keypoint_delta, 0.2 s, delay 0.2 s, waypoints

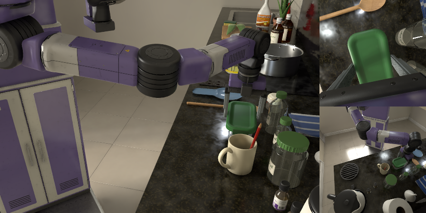R 278 520 872, 2 100 8, 97 0 -25, 97. Camera 1507, 0 49 87, 100 1 0

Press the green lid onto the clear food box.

R502510512511500481482500489
